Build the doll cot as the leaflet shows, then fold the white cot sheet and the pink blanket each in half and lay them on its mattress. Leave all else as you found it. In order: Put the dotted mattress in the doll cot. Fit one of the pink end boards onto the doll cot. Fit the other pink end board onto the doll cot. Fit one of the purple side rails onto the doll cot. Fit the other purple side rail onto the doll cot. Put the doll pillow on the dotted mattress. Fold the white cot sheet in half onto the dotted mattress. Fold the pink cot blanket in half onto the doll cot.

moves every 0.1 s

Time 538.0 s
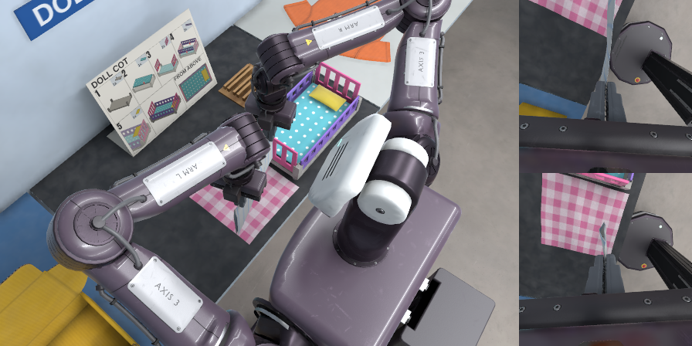C560 R511718403500600500594500466002e582632419 L494718357501600500594499465002e451625300

B512476480
B516466473
B519458467
L503500503499500501500 B522452461
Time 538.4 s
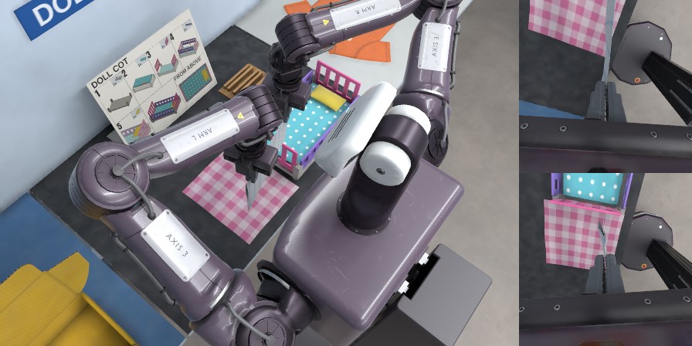C560 R523718421500600500591500458002e595632431 L502718377501600500591499458002e455626324

B523449458
B524447457
L501499496 B523448458
B522451460
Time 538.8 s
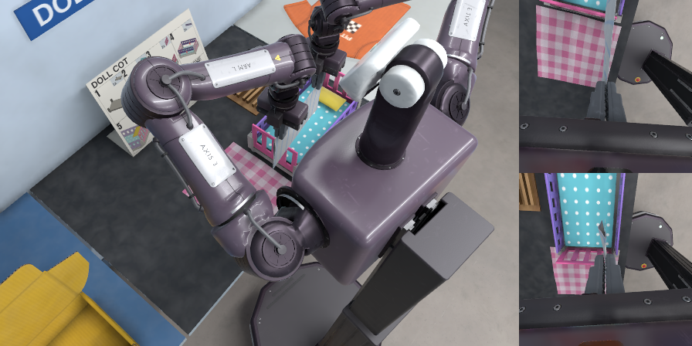C560 R547718449500600499585500447002e619632448 L520718408500600500584500446002e466625361

B520457464
B517463470
B513472477
B509481485
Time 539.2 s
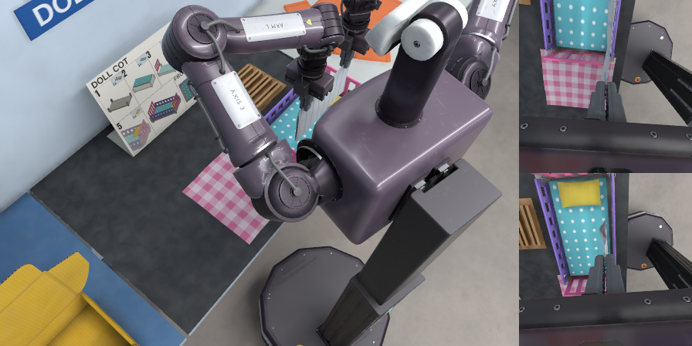C560 R566718467499600499579500439002e637632459 L536718428500600499579500438002e477625386

B504492493
hold
hold
hold
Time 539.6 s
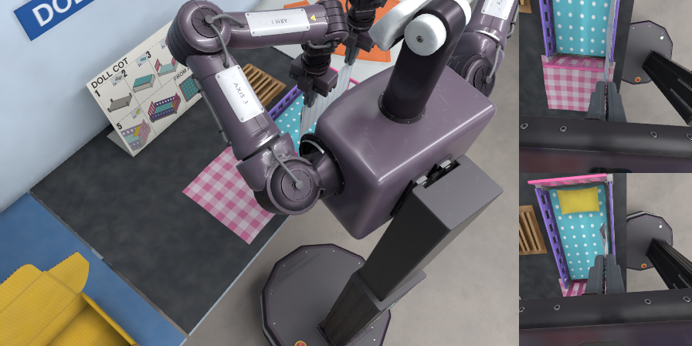C560 R568718468500600500579500438002e639631460 L537717429500600500578500437002e478625389

hold
hold
hold
hold
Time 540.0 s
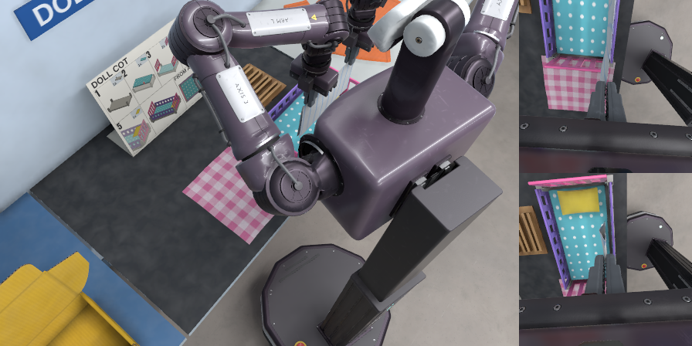C560 R568718469500600499578500438002e640632460 L538718431500600500578500437002e479625390

hold
L499499497
hold
hold
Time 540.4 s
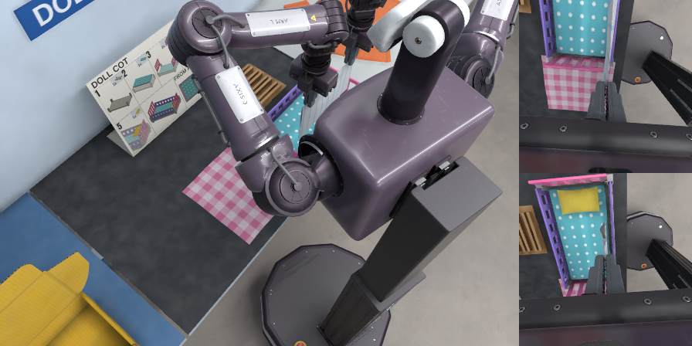C560 R568718468500600500579500438002e640632460 L537718430500600500578500437002e479625389

hold
hold
hold
hold
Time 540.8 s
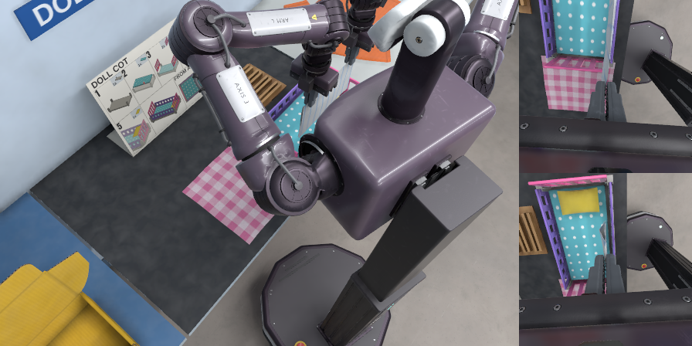C560 R568718468500600500578500438002e640632460 L538718430500600500578500437002e479625390

hold
hold
R500506499 L499506498
R500514498 L498515498
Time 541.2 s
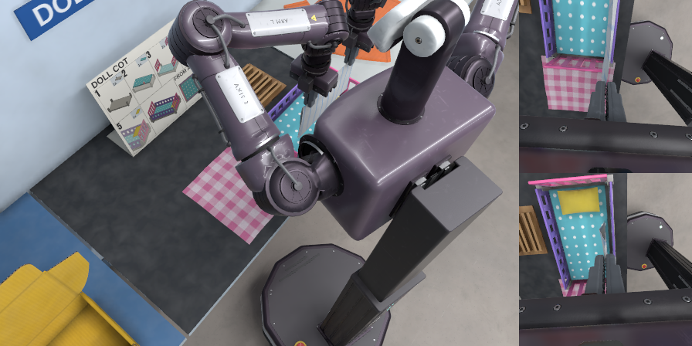C560 R568719468500600500579500438002e640632461 L537719430500600500578500437002e479626390

R499523498500501500500 L497523498500501500500
R498529498 L497529498
R499535498 L498536498
R499538498 L499539498e502520512
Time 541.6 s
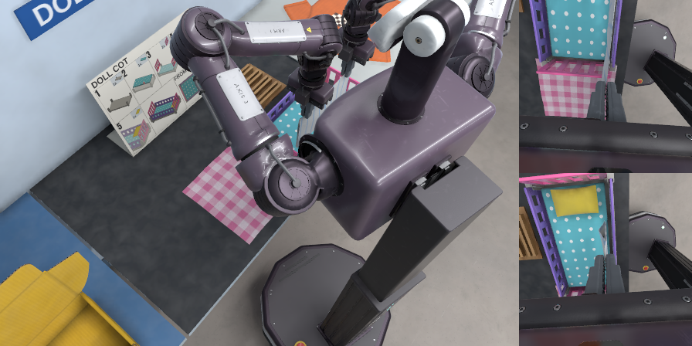C560 R567732468500600499578500438002e637637464 L537732430500600499577500437002e479633394

R500540498e492524512 L500540498e503520512
R500539498e494531512 L500540498501500500500e504522512
R500537499e493528510 L499538499e503522510
R498534501e492525508 L497534500e503521509
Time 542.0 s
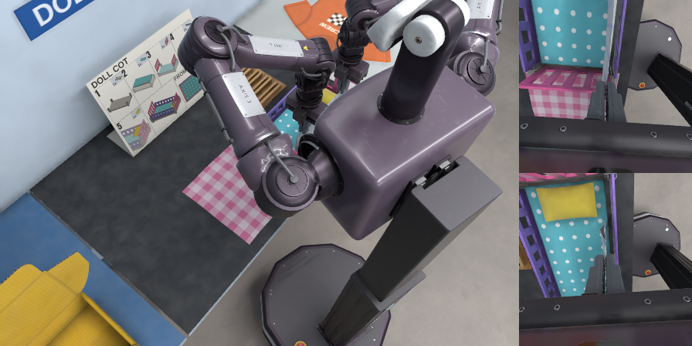C560 R567750468500600499578499437002e634648469 L537750430500600500577500437002e480642399

R493526504e488519508 L492527504e501517505
R489520507501500500500e485515507 L488520507
R485516510e483515507 L485516510
R482515512e481513506 L482515512
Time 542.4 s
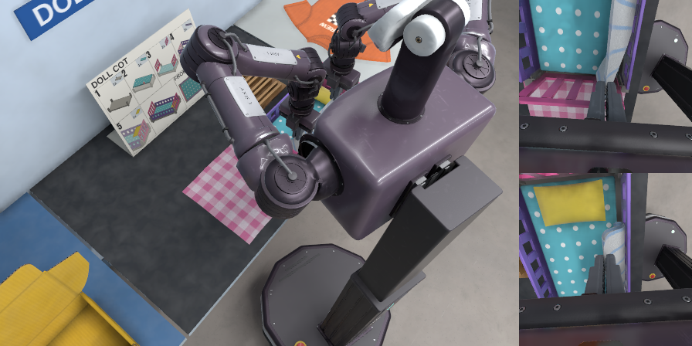C560 R563760471500600500578500437002e628656472 L532760434500600500577500437002e480648401

R482517514e477510506 L482517513
R482519514 L482520513
R482520514 L481521514
R482522513 L481522513
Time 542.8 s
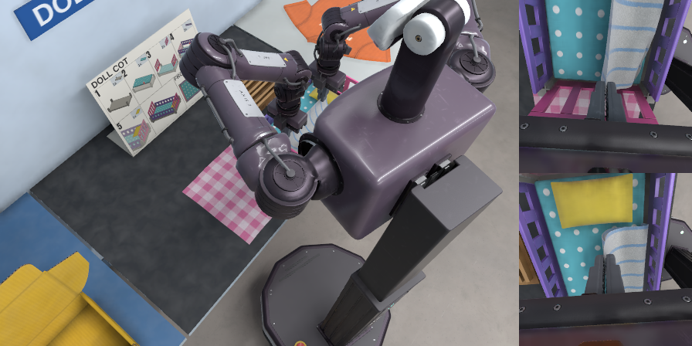C560 R555769478500600500578500437002e617660474 L524769440500600500577500437002e479653401

R481520513 L482521513
R482520513 L482521513
R482521513 L482521513
R483520513 L482520513e500522501
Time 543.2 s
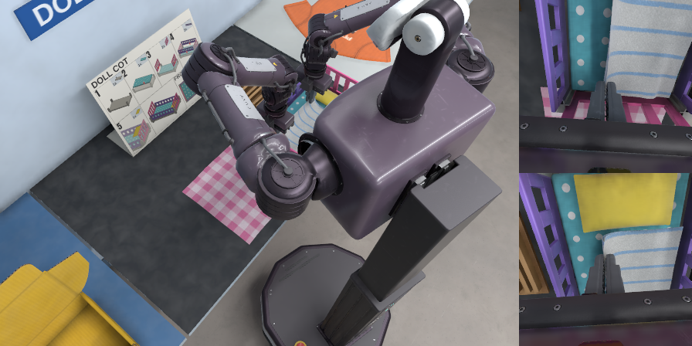C560 R546779485500600500578500437002e606666475 L516779447500600500577500437002e480660402

R486516510 L485517510e499522500
R490510507 L489511506e500515500
R495504503 L495504502e503504501
L499501499e503501501
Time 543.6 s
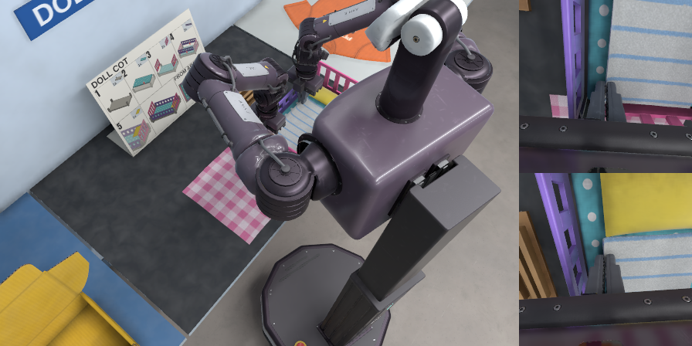C560 R542784489500600500578500437002e600670474 L511784451501600500577500437002e479666402

hold
hold
hold
hold
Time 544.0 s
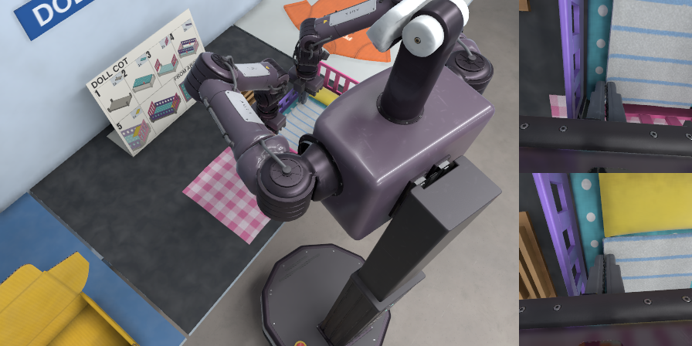C560 R542784489500600500578500437002e600670474 L511784451500600500577500437002e479666402

R499499499 L499500499
R499499500
L499499499
hold
hold
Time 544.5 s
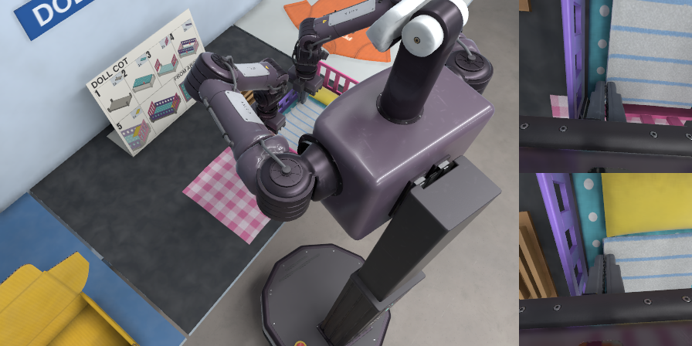C560 R541784489500600500578500437002e600670474 L511785451500600500577500437002e480666402

hold
R500499499500500500514 L500499499500500500514
R500498499 L500498498
R500497498 L500498498
L499497499
R500497499
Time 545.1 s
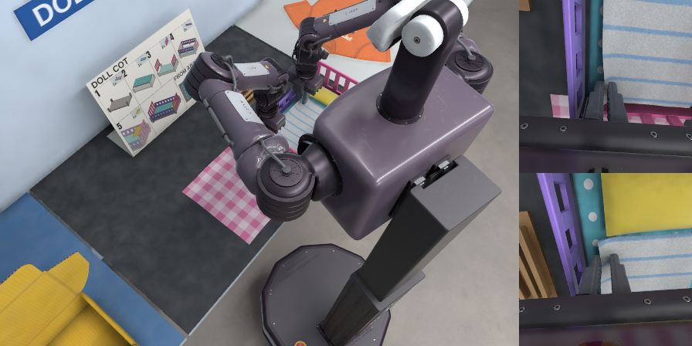C560 R542784489500600500578500437016e600670474 L511784451500600500577500437012e479666402

L500497498
L500493497
L499488497
L498478497
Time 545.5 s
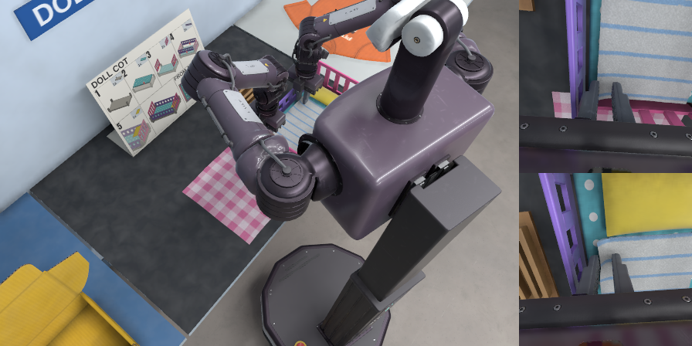C560 R541783489500600500578500437016e600670474 L510781451500600500577500437016e478664401

L498468496
L498457497
R500498498 L498452496500500500503e492470491
R501494499 L493455487e487468485
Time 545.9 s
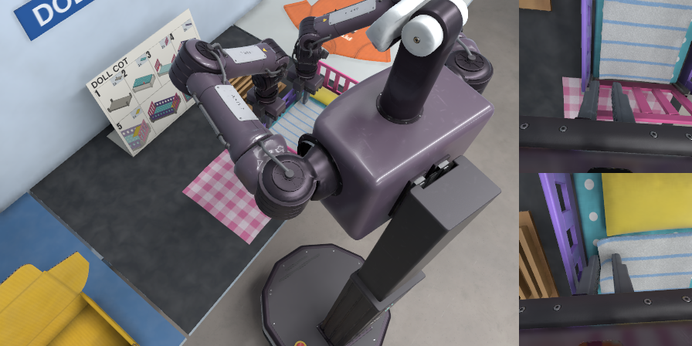C560 R541783489500600500578500437016e600670474 L510764450500600501577500437016e474652398

R502488500 L485462475499500500507e480472478
R501477501 L478472465e474478471
R501467501 L474480458500500500510e472483466
R501457500 L472488454e471488462
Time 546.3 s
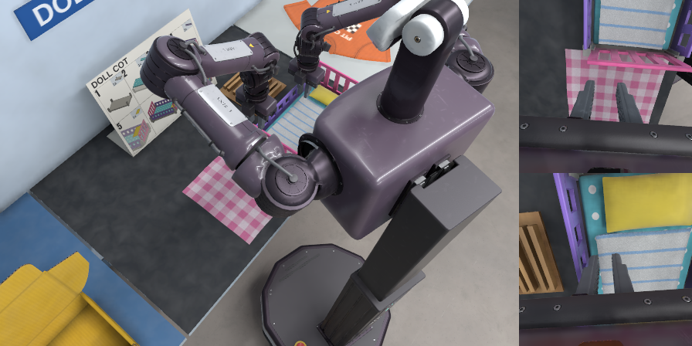C560 R542774490500600500578500437016e604664475 L501750436500600500577500437028e463641384

R499452497 L473494454e473492461
R492458485 L474503455
R484468473500501500504 L474513457499500500500e476512464
R477482463 L476524460e475531466
